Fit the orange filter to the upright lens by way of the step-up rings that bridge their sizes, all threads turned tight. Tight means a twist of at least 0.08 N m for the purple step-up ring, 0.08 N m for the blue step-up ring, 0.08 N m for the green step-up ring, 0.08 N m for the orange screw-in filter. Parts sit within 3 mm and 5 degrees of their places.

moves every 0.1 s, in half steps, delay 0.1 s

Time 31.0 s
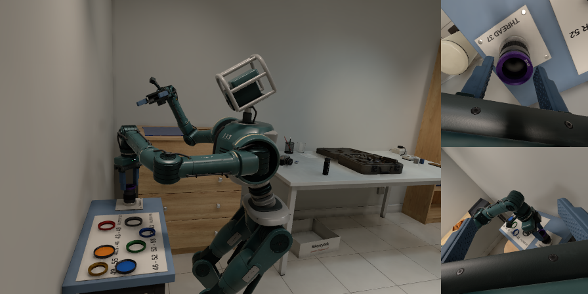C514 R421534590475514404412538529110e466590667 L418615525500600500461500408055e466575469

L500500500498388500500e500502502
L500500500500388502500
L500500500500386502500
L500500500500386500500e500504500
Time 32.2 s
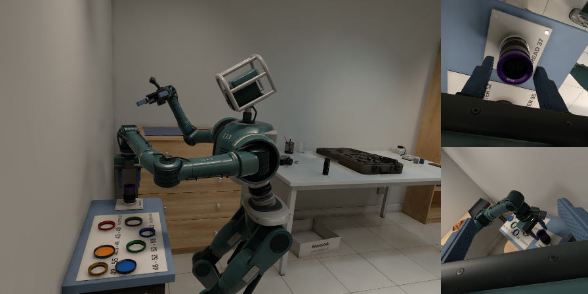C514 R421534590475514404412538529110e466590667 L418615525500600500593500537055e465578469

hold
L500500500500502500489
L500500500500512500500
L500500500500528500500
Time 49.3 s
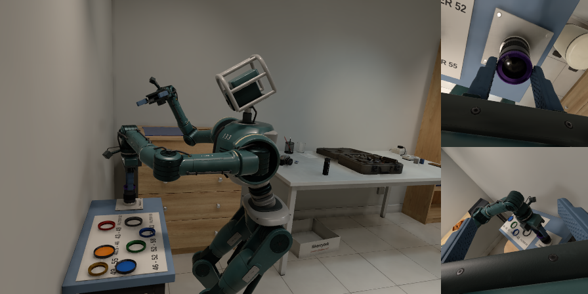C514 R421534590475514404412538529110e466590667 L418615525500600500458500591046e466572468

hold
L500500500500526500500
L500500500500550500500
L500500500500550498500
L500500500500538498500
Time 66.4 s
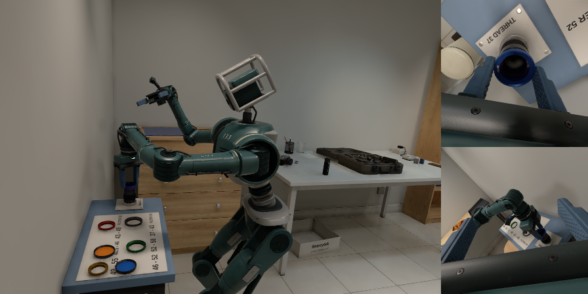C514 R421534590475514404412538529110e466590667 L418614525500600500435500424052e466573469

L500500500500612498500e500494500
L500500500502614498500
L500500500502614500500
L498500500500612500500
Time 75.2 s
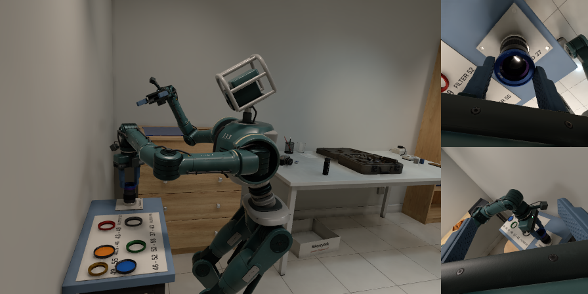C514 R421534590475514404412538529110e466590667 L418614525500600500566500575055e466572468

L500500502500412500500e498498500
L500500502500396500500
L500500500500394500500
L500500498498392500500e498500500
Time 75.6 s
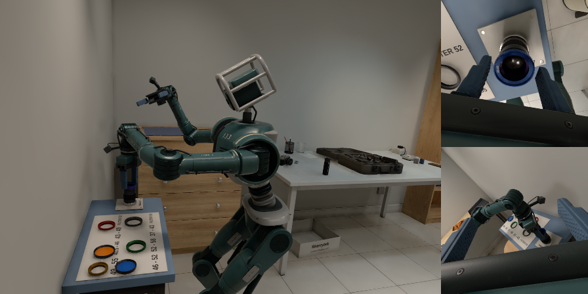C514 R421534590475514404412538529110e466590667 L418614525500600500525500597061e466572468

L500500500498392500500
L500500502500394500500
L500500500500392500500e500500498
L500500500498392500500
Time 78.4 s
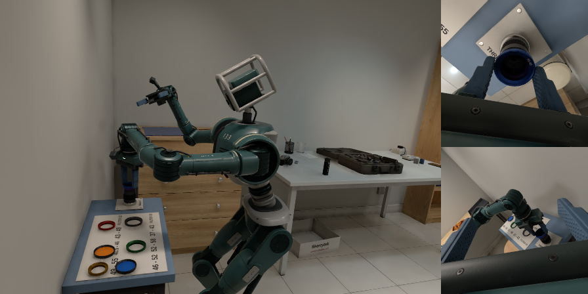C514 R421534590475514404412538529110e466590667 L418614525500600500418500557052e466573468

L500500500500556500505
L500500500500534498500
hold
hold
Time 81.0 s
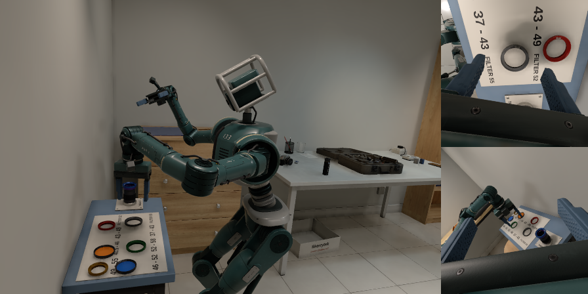C514 R421534590475514404412538528110e466590667 L436608476499600500400499494077e495569433

L540532394500428500500e584508460
L532542409500430500500e568512472
L523554434498428498500e549514480
L513552463498436498500
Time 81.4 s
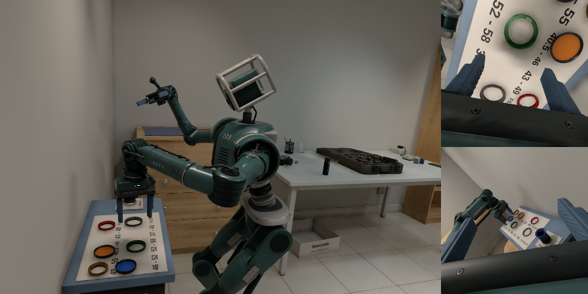C514 R421534590475514404412538529110e466590667 L444615454499600500417500445077e512571424

L506542483498450500500
L503526494500470502500
L500510500500488500500
hold
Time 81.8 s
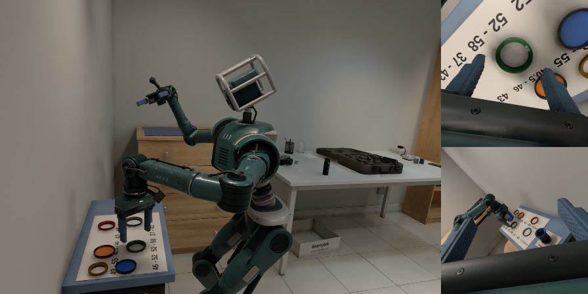C514 R421534590475514404412538529110e466590667 L446623449500600500442500418077e516573423

L500500502500500500500
hold
L500500500
L500510500
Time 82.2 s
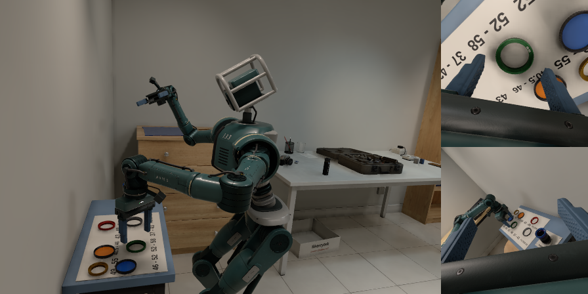C514 R421534590475514404412538529110e466590667 L446624449500600500444500417077e516573423

L500530500
L502542498
L500540498
L500528500
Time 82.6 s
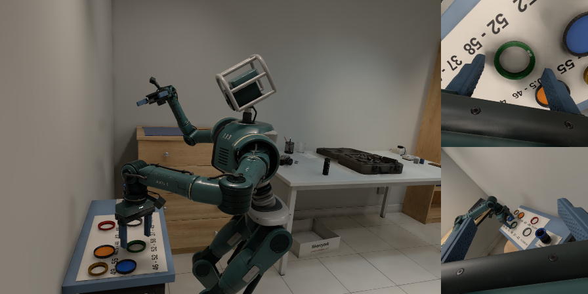C514 R421534590475514404412538529110e466590667 L446629449500600500443500418077e516575423

L500514502
hold
hold
hold
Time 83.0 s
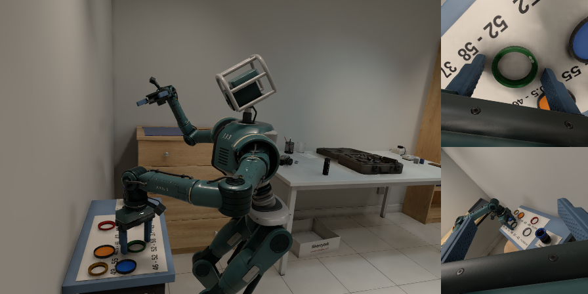C514 R421534590475514404412538529110e466590667 L446633449500600500443500418077e516576423

L500498498500500500479
hold
hold
hold
hold
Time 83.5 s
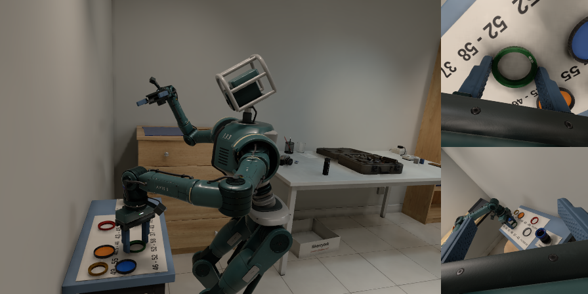C514 R421534590475514404412538529110e466590667 L446632449500600500443500418059e516576423

hold
L502500500500500500496
hold
L500500500
hold
L500492500500498500500
L500476500500494500500
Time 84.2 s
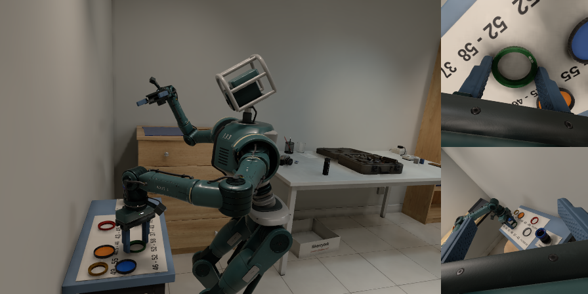C514 R421534590475514404412538529110e466590667 L446632449500600500443500418058e516576423

L498448504500480500500
L494418513500456500500
L488404533500436500500
L479410558500424500500e451468518
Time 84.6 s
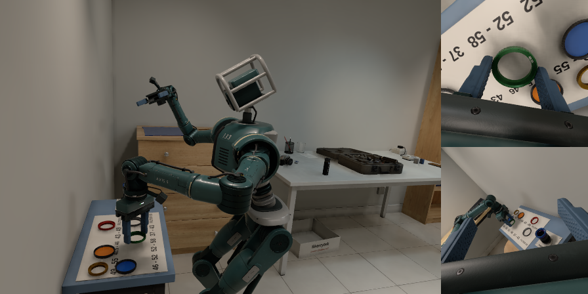C514 R421534590475514404412538529110e466590667 L446622450500600500458500409058e516574423

L470428579498418500500
L464446596498416500500
L463464604500416500500
L460474608500414500500
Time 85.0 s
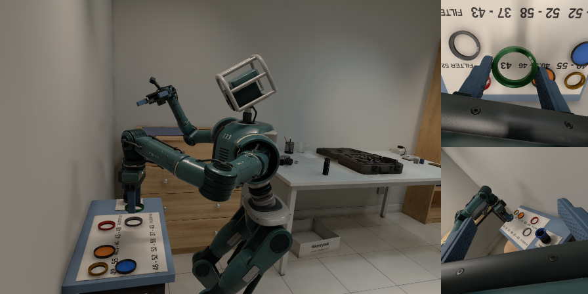C514 R421534590475514404412538529110e466590667 L440606466500600499513499401058e503568429

L460482610500414502500e422476557
L460488612500416502500
L460494612500416502500
L460498610502416502500
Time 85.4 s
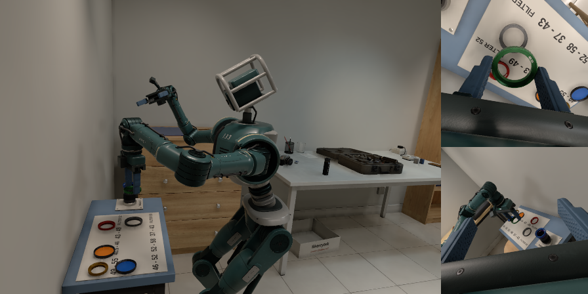C514 R421534590475514404412538529110e466590667 L432602489500600499568499427058e486563441

L458502612502414502500
L460506610500414500500
L463516598500416500500e451490582
L470524579500416502500
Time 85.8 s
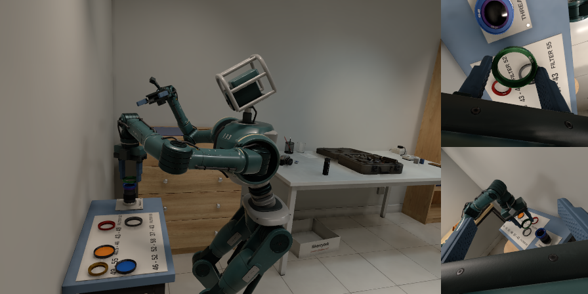C514 R421534590475514404412538529110e466590667 L424602510500600500596500472058e472562458

L479528552500426502500
L491530525500444502500
L497522508500466502500
L500512500502484500500
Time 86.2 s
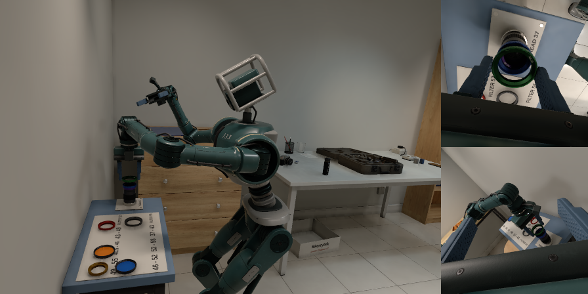C514 R421534590475514404412538529110e466590667 L418607524500600500596500527058e466562468

hold
L500500498500500500500
hold
L500502500
L500510500
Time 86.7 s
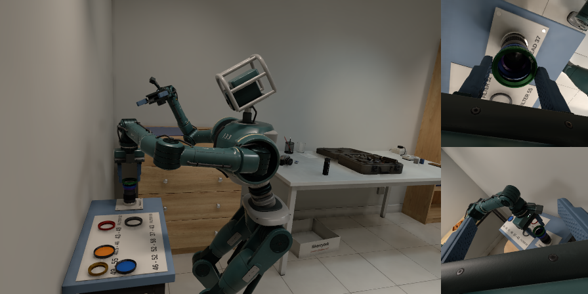C514 R421534590475514404412538529110e466590667 L418609525500600500593500538058e466563468

L500514500
L500512500
L500508500
hold
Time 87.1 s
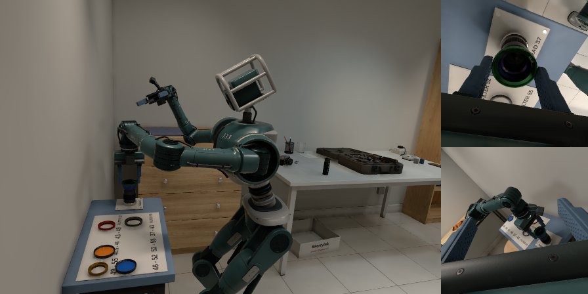C514 R421534590475514404412538529110e466590667 L418611525500600500593500538058e466564468

L500506500500508500500
L500504500500522500500
L500504500500548498500
L500504500500574498500
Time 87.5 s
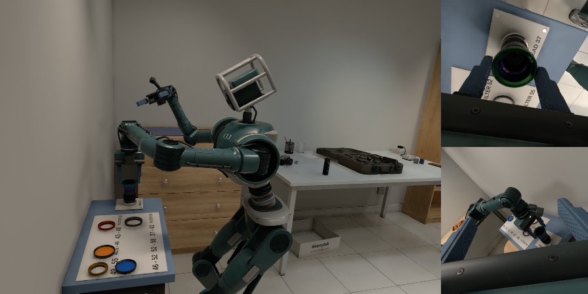C514 R421534590475514404412538529110e466590667 L418611525499600500595501531058e466564468

L500504500500592500500
L500504500500598500500
L500504500500600498500
L500504500500598498500
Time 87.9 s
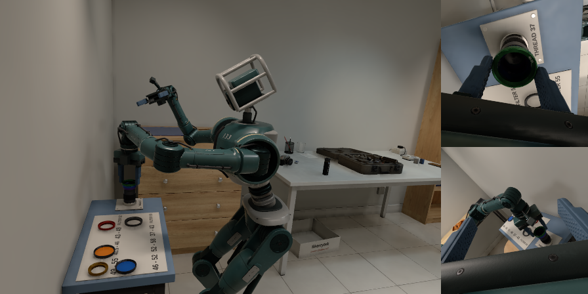C514 R421534590475514404412538529110e466590667 L418611525499600500596501472058e466566468

L500504500500600498500
L500504500500600498500
L500502500500598500500
L500502500500598500500
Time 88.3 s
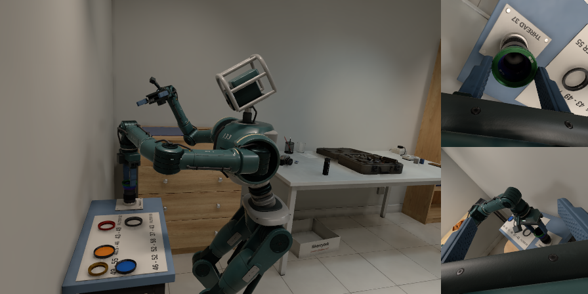C514 R421534590475514404412538529110e466590667 L418611525500600500562500422058e466567468

L500502500500598498500
L500504500500600498500
L500502500500598500500
L500502500500598500500
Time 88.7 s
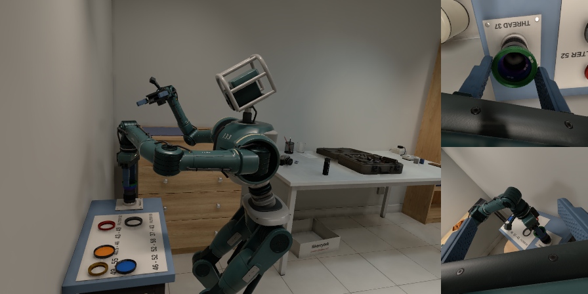C514 R421534590475514404412538529110e466590667 L418611525500600500487500401058e466568468

L500504500500598500500
L500504500500598500500
L500502500500598500500
L500502500500598498500
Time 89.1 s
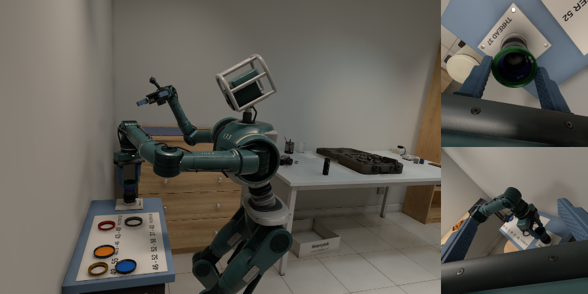C514 R421534590475514404412538529110e466590667 L418611525499600500425500434058e466569468

L500502500500598498500
L500502500500596500500
L500502500500598500500
L500502500500598498500
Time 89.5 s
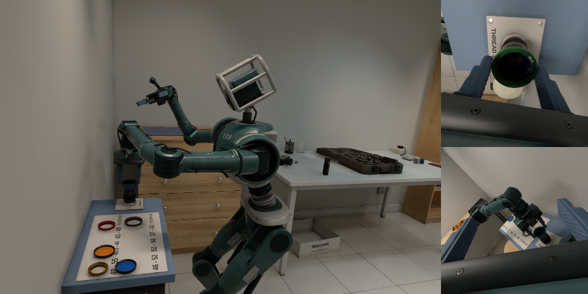C514 R421534590475514404412538529110e466590667 L418611525500600500400500498058e466570468

L500502500500596498500
L500502500500598500500
L500502500500596500500
L500502500500598498500
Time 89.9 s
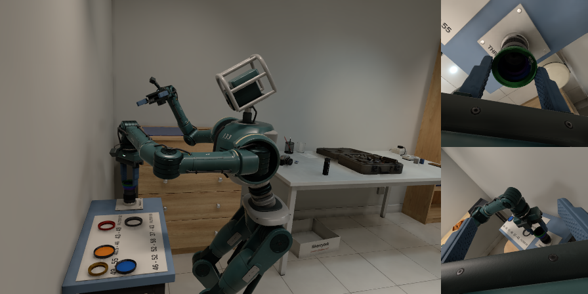C514 R421534590475514404412538529110e466590667 L418611525499600500423500564058e466571468

L500502500500598498500
L500502500500598500500
L500502500500598500500
L500502500500598500500
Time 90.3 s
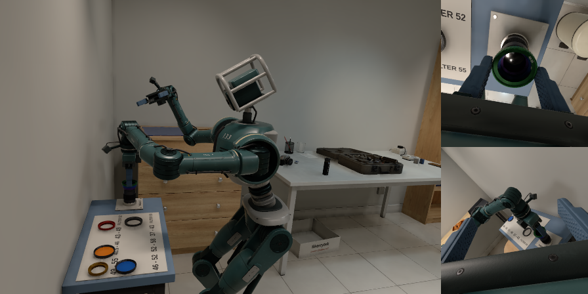C514 R421534590475514404412538529110e466590667 L418611525500600500474500597058e466571469

L500502500500598498500
L500502500500598498500
L500502500500582500500
L500502500500546500500
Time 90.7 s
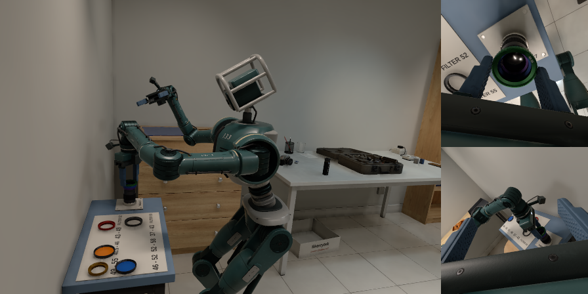C514 R421534590475514404412538529110e466590667 L418611525500600500543500590058e466572469

L500502500500514500500
L500502500500502500500
hold
hold
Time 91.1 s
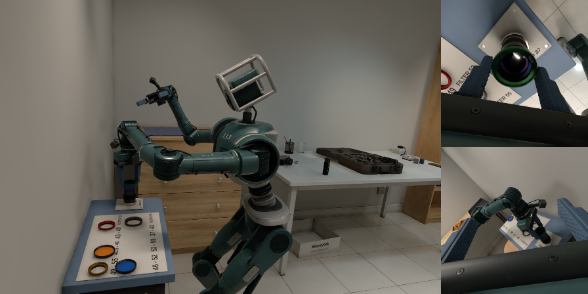C514 R421534590475514404412538529110e466590667 L418611525500600500568500574058e466572469

L500502500500488500510
L500502500500474500509
L500502500500440500500
L500500500500406500500e500498498
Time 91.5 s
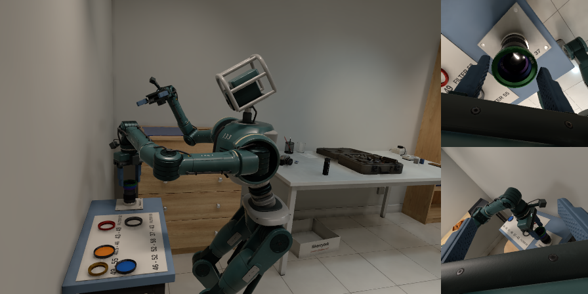C514 R421534590475514404412538529110e466590667 L418611525500600500564500577064e466572469

L500500500500390500500
L498500500500386500500
L498500500498386500500
L500500500498388500500e500498500
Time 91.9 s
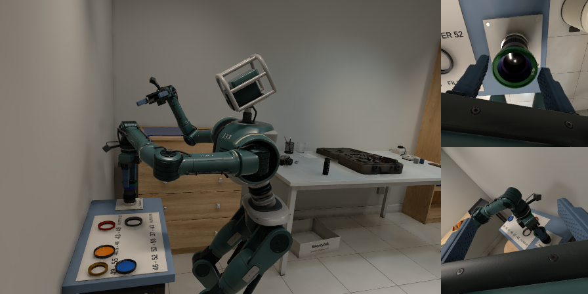C514 R421534590475514404412538529110e466590667 L418612525500600500492500600067e466573469

L500500502500386502500
L500500500500388502500
L500500500500386500500
L500500500500386500500
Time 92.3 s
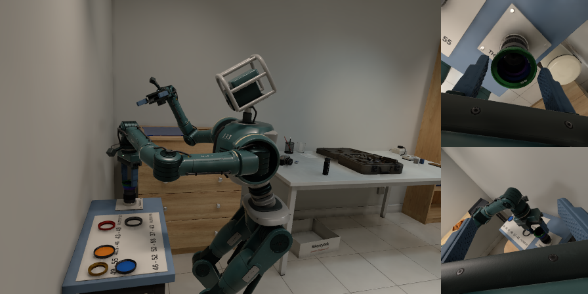C514 R421534590475514404412538529110e466590667 L418612525500600500422500563067e466573469

L500500500500386500500e500496498
L500500500498386500500
L500498500498388500500e500488498
L502500502500388500500e502482496
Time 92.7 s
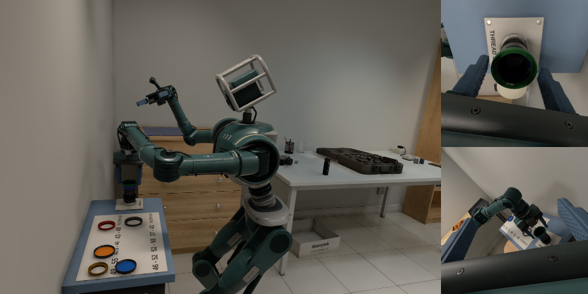C514 R421534590475514404412538529110e466590667 L418612525500600500400500495067e465573469

L500500500500388502500
L500500498500386502500
L500500500500386500500
L500500500500386500500e500502500
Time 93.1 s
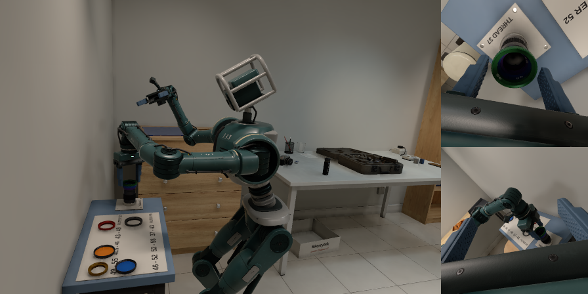C514 R421534590475514404412538529110e466590667 L418611525499600500443499418067e466571469

L500500500500386500500
L500500500500388500500
L500500500500386500500e498500500
L500500500500386500500
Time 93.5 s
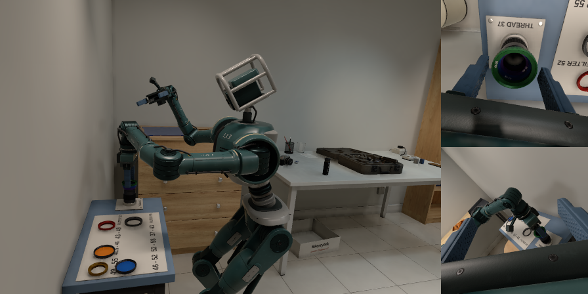C514 R421534590475514404412538529110e467590667 L418612525500600500521500402067e466572469

L500500500500388500500
L500500500500388500500e498502500
L500502500498386500500
L500500500498386502500
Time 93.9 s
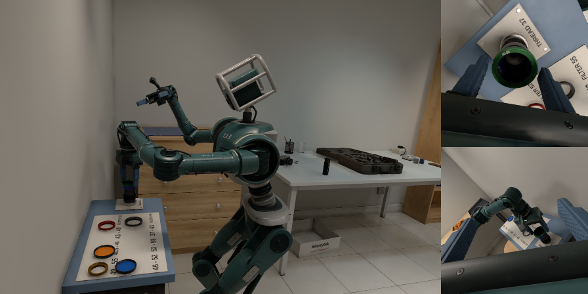C514 R421534590475514404412538529110e466590667 L418612525500600500586500450067e466572469

L500500500500386502500e500498498
L500500500500396500500
L500500500500434500500
L500500500500474500500
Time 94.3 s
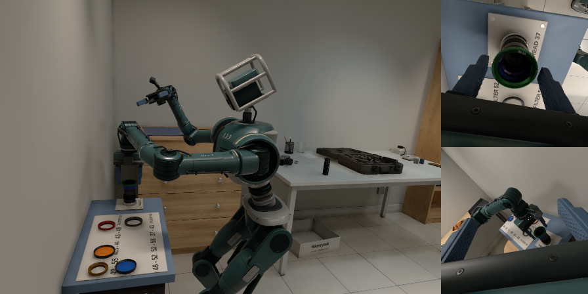C514 R421534590475514404412538529110e466590667 L418612525500600500598500519067e466572469

hold
L500500500500500500500
hold
L500500500500502500488
L500500500500512500500
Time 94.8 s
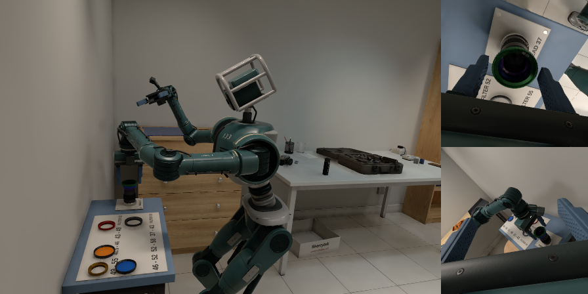C514 R421534590475514404412538529110e466590667 L418612525500600500592500538067e465572469

L500500500500528500500
L500500500500562500500
L500500500500594500500
L500500500500610500496e498496498
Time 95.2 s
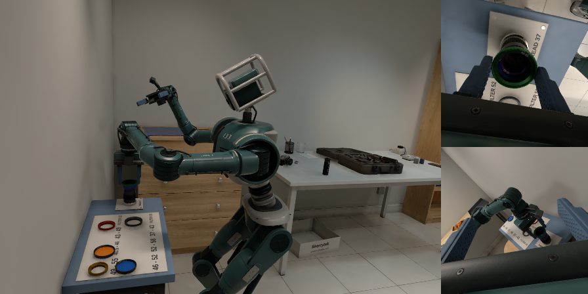C514 R421534590475514404412538529110e466590667 L418612525500600500599500516058e466572469

L500500500500612498500
L500500500500612498500
L500500500500612500500e500492500
L500500500500614498500
